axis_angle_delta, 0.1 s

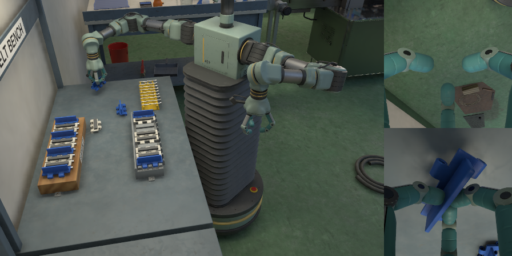R 412 -582 57, 0 0 -100, -44 90 0, 4, tips 0 -13 132, 7 5 132, -6 5 131. L 360 417 193, 0 1 -100, -58 -81 -1, 36, tips 0 26 132, 23 -13 132, -22 -13 132. Base. Camera 1266 961 942, -59 -56 -58, -69 73 -1

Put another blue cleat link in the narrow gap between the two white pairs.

right position: 2.0 7.2 1.5; rotation: 0.00 0.00 1.00 14.0; gripper: 0.0; thumb: 0.0 0.6 -0.3; index: -0.5 -0.5 -0.4; middle: 0.5 -0.4 -0.4
left position: 0.0 0.0 0.0; rotation: -1.00 0.09 -0.02 0.1; gripper: 3.6; thumb: 0.0 0.1 0.0; index: 0.0 0.0 0.0; middle: 0.0 0.0 0.0
base: 0.0 0.0 0.0
